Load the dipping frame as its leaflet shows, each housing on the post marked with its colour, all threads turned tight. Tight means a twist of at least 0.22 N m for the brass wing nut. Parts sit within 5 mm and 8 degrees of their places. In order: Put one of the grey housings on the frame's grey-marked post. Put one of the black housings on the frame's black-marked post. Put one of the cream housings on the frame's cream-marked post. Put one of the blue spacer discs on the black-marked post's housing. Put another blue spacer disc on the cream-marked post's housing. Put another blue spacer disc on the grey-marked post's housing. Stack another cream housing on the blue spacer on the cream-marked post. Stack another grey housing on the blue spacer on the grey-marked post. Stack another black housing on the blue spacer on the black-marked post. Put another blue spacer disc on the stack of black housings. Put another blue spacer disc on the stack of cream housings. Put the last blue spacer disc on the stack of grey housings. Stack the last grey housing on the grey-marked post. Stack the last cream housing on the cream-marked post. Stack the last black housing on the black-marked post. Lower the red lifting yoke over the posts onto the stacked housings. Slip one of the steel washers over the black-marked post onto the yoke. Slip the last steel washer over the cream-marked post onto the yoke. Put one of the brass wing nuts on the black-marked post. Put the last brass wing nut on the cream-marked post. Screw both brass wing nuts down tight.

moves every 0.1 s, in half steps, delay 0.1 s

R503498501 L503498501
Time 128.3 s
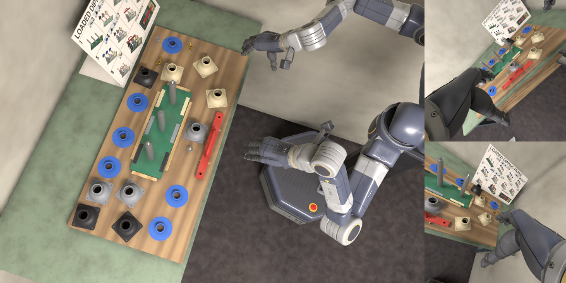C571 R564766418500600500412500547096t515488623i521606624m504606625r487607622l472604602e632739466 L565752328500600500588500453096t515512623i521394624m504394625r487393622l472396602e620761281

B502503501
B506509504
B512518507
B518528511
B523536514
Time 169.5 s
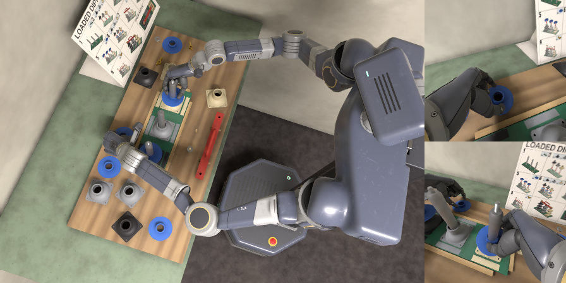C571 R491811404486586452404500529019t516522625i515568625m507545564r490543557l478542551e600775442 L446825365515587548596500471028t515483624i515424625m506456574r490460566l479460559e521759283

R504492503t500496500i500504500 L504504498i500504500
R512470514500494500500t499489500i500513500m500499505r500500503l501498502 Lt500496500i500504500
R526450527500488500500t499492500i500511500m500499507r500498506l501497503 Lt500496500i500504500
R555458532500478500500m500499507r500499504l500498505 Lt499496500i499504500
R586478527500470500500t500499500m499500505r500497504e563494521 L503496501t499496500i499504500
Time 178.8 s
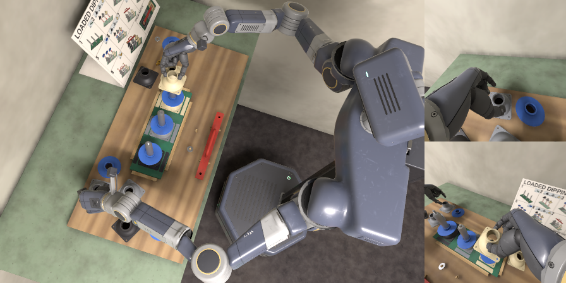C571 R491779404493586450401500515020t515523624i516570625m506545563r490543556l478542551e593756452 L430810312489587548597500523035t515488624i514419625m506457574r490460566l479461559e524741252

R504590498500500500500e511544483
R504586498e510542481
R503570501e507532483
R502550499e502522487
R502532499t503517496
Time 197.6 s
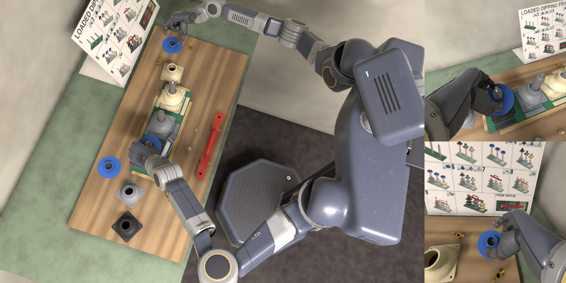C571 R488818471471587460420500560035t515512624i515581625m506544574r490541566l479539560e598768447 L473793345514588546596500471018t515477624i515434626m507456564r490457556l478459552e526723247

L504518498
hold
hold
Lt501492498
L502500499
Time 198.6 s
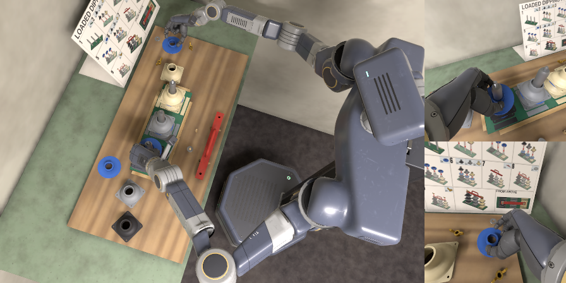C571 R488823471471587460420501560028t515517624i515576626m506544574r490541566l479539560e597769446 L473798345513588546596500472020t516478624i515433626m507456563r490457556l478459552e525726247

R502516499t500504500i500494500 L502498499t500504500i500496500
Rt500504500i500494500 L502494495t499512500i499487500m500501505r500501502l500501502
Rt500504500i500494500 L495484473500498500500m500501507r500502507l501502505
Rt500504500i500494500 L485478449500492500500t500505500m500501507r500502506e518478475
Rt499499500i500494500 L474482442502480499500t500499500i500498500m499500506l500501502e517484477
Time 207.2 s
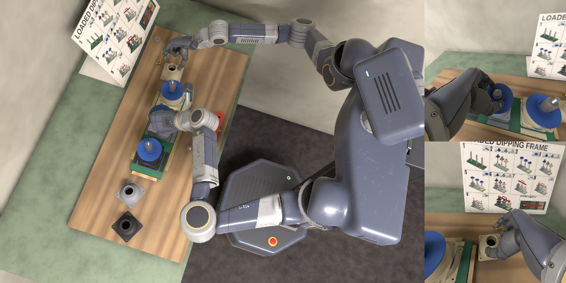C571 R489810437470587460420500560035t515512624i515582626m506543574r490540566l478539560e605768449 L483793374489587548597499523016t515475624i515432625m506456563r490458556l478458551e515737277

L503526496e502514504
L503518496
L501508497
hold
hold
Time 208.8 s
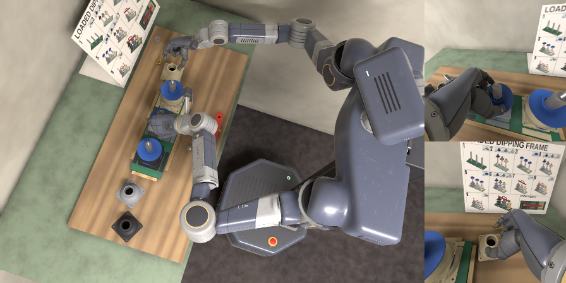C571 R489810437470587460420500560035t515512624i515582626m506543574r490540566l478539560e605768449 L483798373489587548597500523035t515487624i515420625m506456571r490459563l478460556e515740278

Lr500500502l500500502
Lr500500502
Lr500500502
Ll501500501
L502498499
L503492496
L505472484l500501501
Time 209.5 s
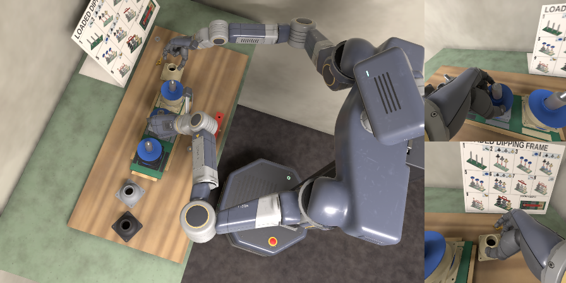C571 R489810437470587460420500560035t515512624i515582626m506543574r490540566l478539560e605768449 L483798373489587548597499523035t515488624i515419625m506457574r490459566l479460559e515740278

L506450469500502500500
L509432457500508500500e505458450
L506424443500512500500e512446433
L497432429500516500500e524452413
L487450419500518500500e536468404
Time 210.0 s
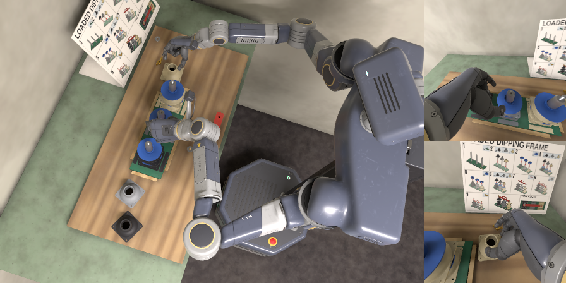C571 R490811437470587460420500560035t515512624i515582626m506543574r490540566l478539560e605768449 L484782362492587549599500517035t515488624i515419625m506457574r490459566l478461560e517731266

L472478413500518500500e544484407
Re497496499 L462506411500518500500e548496416
L457528414500518500500e545508431
L454540420500518500500e539508445
L454546425502518499500e531506461
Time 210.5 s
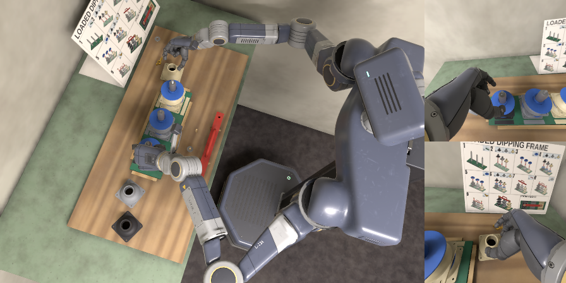C571 R490811437470587460420500560035t515512624i515582626m506543574r490540566l478539560e605768449 L474782339501587549600500500035t515488624i515419625m506457574r490459566l478461560e529727242

L455548427500518500500e525508471
L455548427501518502500e517518482
L457552428501518502500e516546487
L460562433498518501500e515574494
L465568442498518501500e514584504
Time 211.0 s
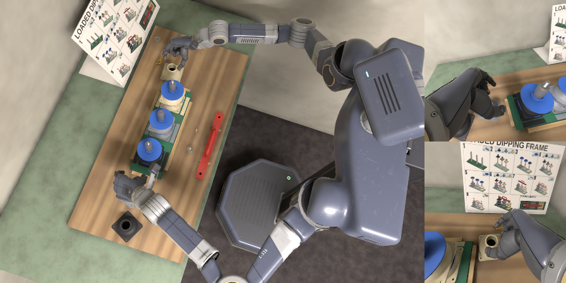C571 R489810437470587460420500560035t515512624i515582626m506543574r490540566l478539560e605768450 L460798317510587549598500481035t515488624i515419625m506457574r490459566l478461560e537737234

L478568462501516502500e509578513
L491560482501514502500
L499536494498508501500
hold
hold
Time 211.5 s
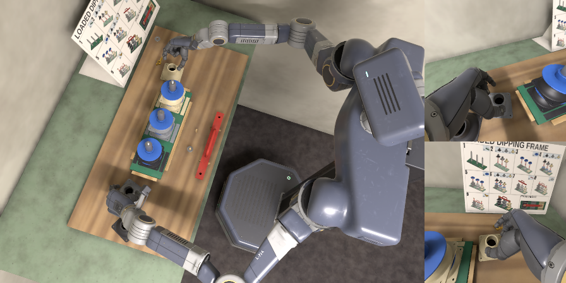C571 R489810437470587460420500560035t515512624i515582626m506543574r490540566l478539560e605768450 L457811311514586548596500472035t515488624i515419625m506457574r490459566l478461560e539751236

hold
hold
hold
L501498502
hold
hold
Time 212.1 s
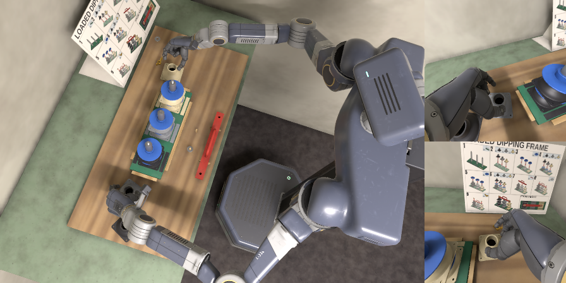C571 R489810437470587460420500560035t515512624i515582626m506543574r490540566l478539560e605768449 L457811311514587548596500472035t515488624i515419625m506457574r490459566l478461560e539750237

hold
L503518501t500495500i500505500
L504536503
L503538501t500495500i500505500
L503530501t500496500i500504500
L503516501i500504500
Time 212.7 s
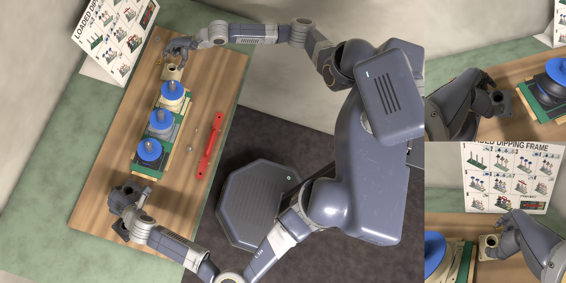C571 R489810437470587460420500560035t515512624i515582626m506543574r490540566l478539560e605768449 L457818311514587548596500472027t515483624i515424625m506457574r490459566l478461560e539756239

Lt500497500i500504500
Lt500497500i500504500
Lt500497500i500504500
Lt500496500i500504500
Lt499500500i500504500
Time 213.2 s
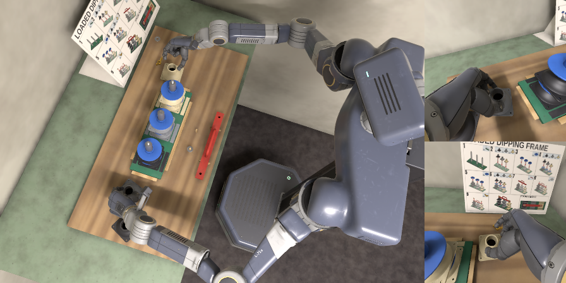C571 R489810437470587460420500560035t515512624i515582626m506543574r490540566l478539560e605768450 L457819312514587548596500472021t516479624i515429625m506457574r490459566l478461560e539756239

L502486499t500495499i501505499l500500499
L502470499t500489498i501511498m500500497r500500497l501500498
L503442501t502482496i502515496l501499497e493462488
L503416501m500500497r500500497e492444481
L504402498500498500500t502482496i502517495m500500497r500500497l501499497e494436480
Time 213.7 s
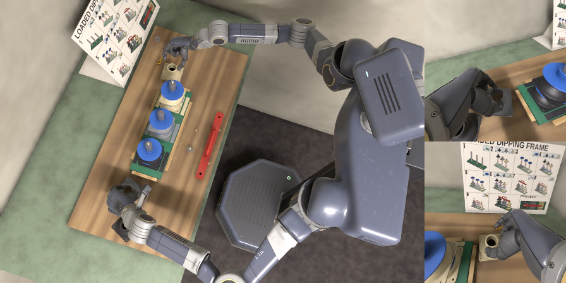C571 R489810437470587460420500560035t515512624i515582626m506543574r490540566l478539560e605768449 L457807312514587548596500472018t515477624i516431625m506457571r490459563l479461557e539748236

L504398500500494500500t502483496m500500497e495430482
L504394503500492500500m500500497r500500497l500500498e499428485
L505396504502490499500m500500497r500500497l500500498e496434493
Re498496501 L509398513502490499500e498428496
L515404528500490500500m500500497r500499497l500499498
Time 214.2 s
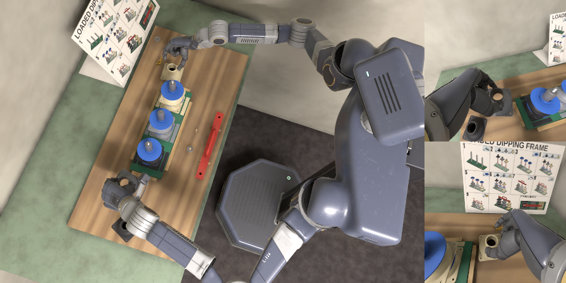C571 R489810437470587460420500560035t515512624i515582626m506543574r490540566l478539560e605768449 L457781312510586549598500479018t515477624i515431625m506457566r490459559l479460554e539732232

L525424552500490500500
L534448577500492500500
L540474589500492500500m500499499r500499499l500499499e470460538
L540492594500490500500e463492542
L541500596502490499500e459506547
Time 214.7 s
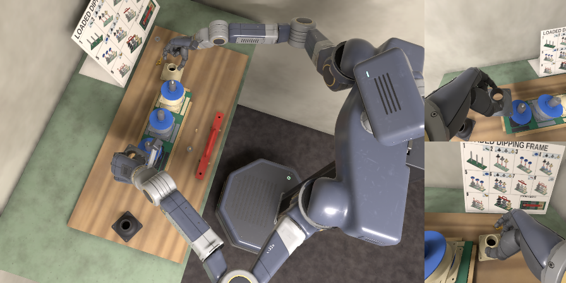C571 R489810437470587460420500560035t515512624i515582626m506543574r490540566l478539560e605768450 L466767334505587549599500489019t515477624i515431625m506456564r490458557l478459552e533714239

L543500595502490499500m500499499r499499499e456502557
L543502595500488500500e454498567
L543504595500488500500e456494575
L543504595500490500500e458500583
L541502591500490500500e463504588
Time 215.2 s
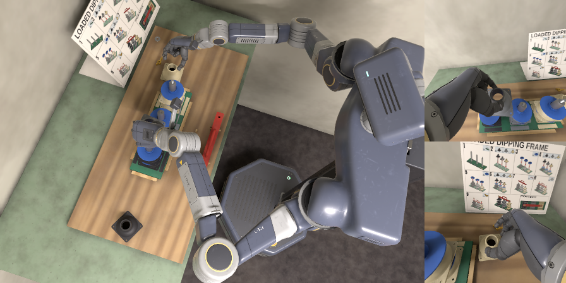C571 R489811437470587460420500560035t515512624i515582626m506543574r490540566l478539560e605768450 L476768358501587550600500498019t515477624i515431625m506455563r490457556l478458551e523714253

L533502575500492500500e472504576
L526502554501494502500e483500561
L516502526
hold
L501498497
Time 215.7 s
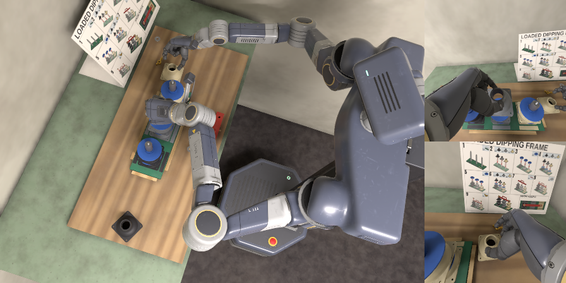C571 R490811437470587460420500560035t515512624i515582626m506543574r490540566l478539560e605768450 L483769374498587550600501503019t515477624i515431625m506455563r489457556l478458551e517714271

L501498497502500499500
L502502499
L503522496499498498500
L503546496499496498500
L502564499e493534513
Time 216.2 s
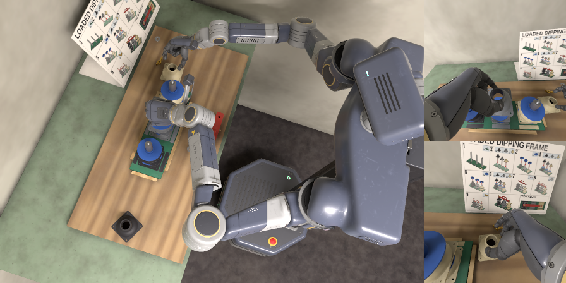C571 R490810437470587460420500560035t515512624i515582626m506543574r490540566l478539560e605768450 L483772373498587550600500504019t515477624i515431625m506455563r489457556l478458551e516716271

L502572499e494538510
L504558498e496534509
L503540496
L503526496
L503516496
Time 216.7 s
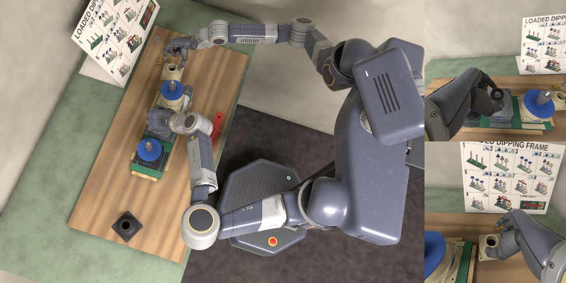C571 R489810437470587460420500560035t515512624i515582626m506543574r490540566l478539560e605768450 L483788374498587550600499505019t515477624i515431625m506455563r489457556l478458551e515726273

L502506499
hold
hold
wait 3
L502500495
hold
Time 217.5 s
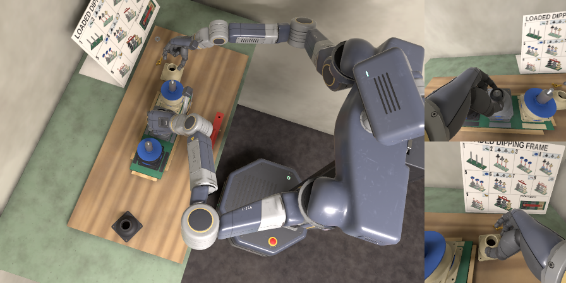C571 R489810437470587460420500560035t515512624i515582626m506543574r490540566l478539560e605768450 L483789374498587550600500505019t515477624i515431625m506455563r489457556l478458551e515726273

hold
hold
R501518497t500505500i500495500 Lt501491498i501508498
R500538496 Lt499500500i500500501
R502540495i500495500 Lt500502500i500499500
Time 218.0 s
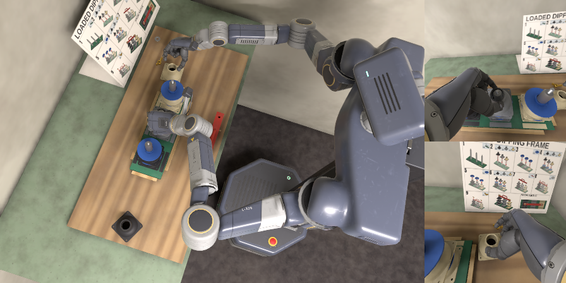C571 R489815437470587460420500560030t515516625i515578626m506543574r490540566l478539560e605770448 L483789373498587550600500505020t515478624i515431625m506455563r489457556l478458551e515726273

R503530496t500504500i500494500 Lt500503500i500498500
R501516497t500504500i500493500 L502498499t500503500i500497499
Rt500504500i500493500 L503492496t500507500i500491500m500501503r500501502l500501501
Rt500504500i500493500 L503472485t500507500i500490500m500501507r501503503l500502504
Rt500505500i500493500 L504448469m500502507r500502506l500501503e508464473
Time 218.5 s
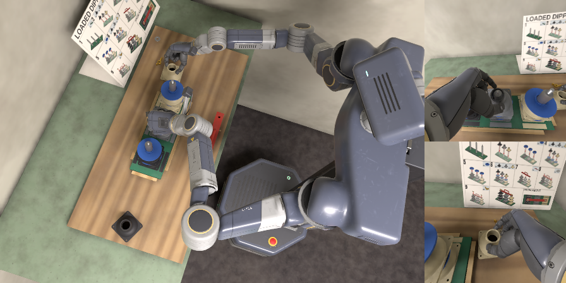C571 R489819437470587460420500560021t515520625i515570626m506543574r490540566l478539560e605772447 L483787372498587550600500505031t515485624i515422625m506456566r490459558l478459553e515725271

R504498498t500501499i500497499 L503430453500502500500m500501507r500501504l501501505e516450453
R504498498t501507499i501491498m500500499r500500499l501500499 L501424441m500500505r500500503l501501504e525448440
R501486497t501514497i502485496m500500497r500500497l501500497 L495436426500504500500r500500502l501501504e535454425
R501470497t501519496i502482495 L488454413500506500500r500500502e543468419
R501446497m500500497r500500497l501500497 L480484406500506500500m500500501r500500502e546488419
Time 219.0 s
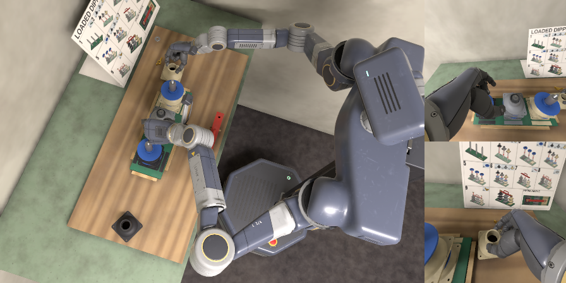C571 R489817437470587460420500560019t515521624i515567626m506543572r490540564l479539558e605771447 L482771357499587550600500503035t515487624i515419625m506457573r490460563l479461558e521714258

R502424499t502519496i503482495m500500497r500500497l501500497 L477512406500504500500r500500502l500500501e545506427
R502410499i503482495m500500497 L475534409500504500500r500500502e542518437
R503402496500502500500m500500497r500500497l500500498 L473548415500506500500e539522445
R503400492500504500500m500500497r500501497l500500498 L472552417e535526455
R502402487 L472552417500504500500e532520463
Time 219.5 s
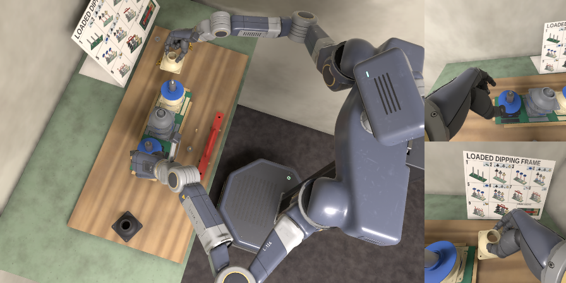C571 R489792436469587461421500561019t515522624i515567626m506543567r490540559l479539554e604761453 L474779330501587550600500498035t515487624i515419625m506457574r490460566l478461560e536716235

R503404476500502500500m500500497r500501498l500501498 L474552416500504500500e531516468
R505410461500504500500 L472552417500504500500e526522473
R506426443 L472552417500506500500e524524476
R506444425500502500500m500501498r499501499l500501499 L474552416
R507466410500504500500e458480493 L472552417499504503500
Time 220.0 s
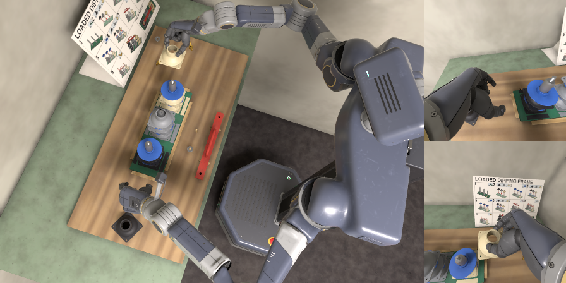C571 R490771425468587462423500563019t515522624i515567626m506543564r490541557l479540552e599752456 L466793309504587550600499494035t515487624i515419625m506457574r490460566l478461560e542721229

R508482408500504500500e458486488 L472552417498506501500
R508496417m500501499r500502499l500501499e460496485 L474552416500506500500
R507502435500502500500e465500485 L475550423
R506502465e479500491 L480542436498504501500
R504500491 L486530453
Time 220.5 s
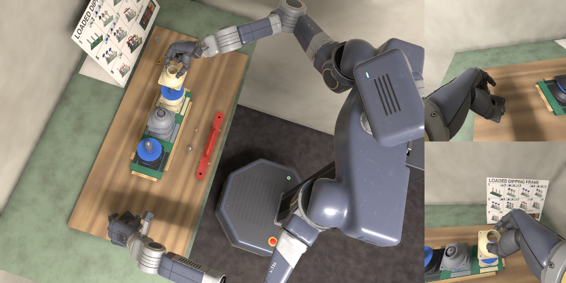C571 R491768403467587463425499566019t515522624i515567626m506545562r490543556l478542551e588749453 L458808285506586550599500490035t515487624i515419625m506457574r490460566l478461560e551746225

L495514478498502501500
R504500503497500499500 L500502496
hold
R503498501
hold
hold
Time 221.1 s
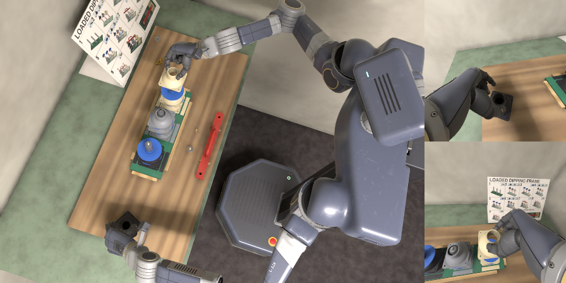C571 R492769403467587462425501566019t515522624i515567626m506545562r490543556l478542551e587749452 L457811282506587550599500489035t515487624i515419625m506457574r490460566l478461560e551748226

R504500503
L504496503
hold
L503498501
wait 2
R501522502
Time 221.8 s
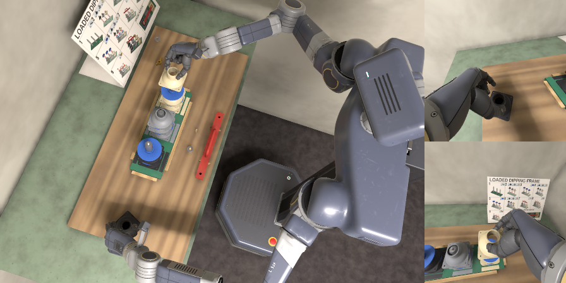C571 R492769404467587462425501566019t515522624i515567626m506545562r490543556l478542551e588749453 L457810282506587550599500489035t515487624i515419625m506457574r490460566l478461560e551748226

R499548503500498500500
R499566503e511532492
R503572501e516536492
R504560500e513532491
R503542501
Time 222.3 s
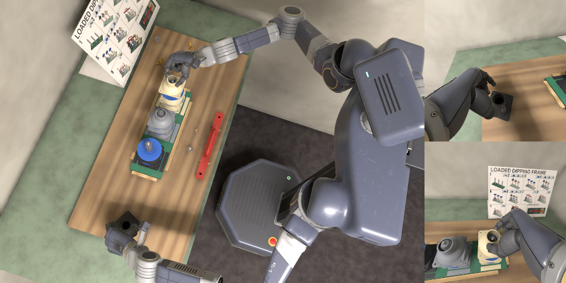C571 R491785404468587462424501565019t515522624i515567626m506545562r490543556l478542551e592758451 L457810282506587550599500489035t515487624i515419625m506457574r490460566l478461560e551748226

R503528501
R503516501
R503508501
hold
hold
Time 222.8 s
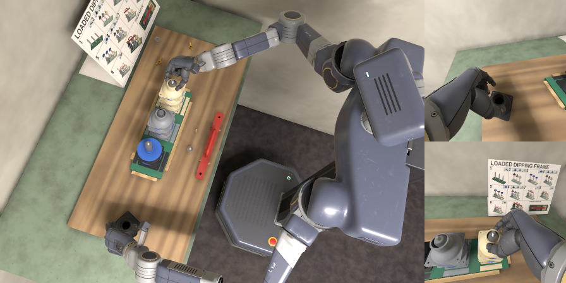C571 R491790404468587462424500565019t515522625i515567626m506545562r490543556l478542551e593761450 L457810282506587550599500489035t515487624i515419625m506457574r490460566l478461560e551748226

Rt501510498i501491498 L502520504t500495500i500505500
Rt499500500i500499500 L502538504
Rt500498500i500501500 L502540504t500495500i500505500
Rt500497500i500503500 L501530502t500496500i500505500
Rt500497500i500504500 L503516501t500497500i500505500
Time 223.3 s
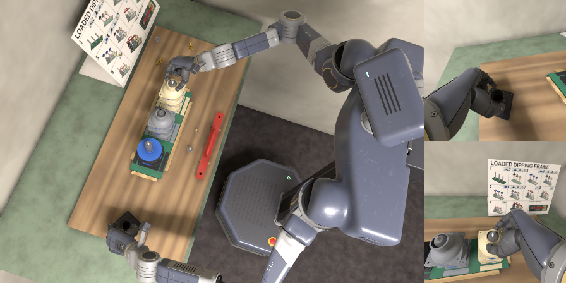C571 R491790404468587462424501565023t515519625i515569626m506545562r490543556l478542551e593761450 L457819282506587550599500489026t515482624i515425625m506457574r490460566l478461560e551754229

R506496503t500493500i500510500m500499503r500499502l500499501 Lt500497500i500505500
R520484521t500492500i500511500m500499506r500496504l501498505 Lt500497500i500504500
R538476539500498500500t500495500r500499505l500499504e542488523 Lt500496500i500504500
R563484542500490500500t500499500m500500506r500499503l501498504e571490528 Lt500501500i500505500
R580500532500482500500m500500506r500501504l501499504e593502521 L503496501t500495499i501505499
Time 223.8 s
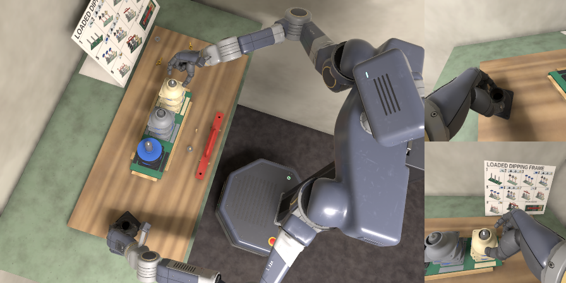C571 R497787409469587462423500564036t515512625i515581626m506544568r490541560l478540555e598760452 L457819282506587550599500489022t516479624i515429625m506457574r490460566l478461560e551755229

R584522505500480500500l501499504e590516507 L503486501t500488498i501511497m500500497r500500497l501500497
R578544477500480500500m500500503r500501503e578528493 L504470503t501481496i502515496
R567556460500482500500r500500502e565530486 L506444511500494500500m500500497r500500497e496450484
R562562454500482500500l500500501e556528482 L508422523500488500500t501482496i502516496m500500497r500500497l501500497e493422479
R561562452499480498500r500499501 L511410535500486500500m500500497e489404483
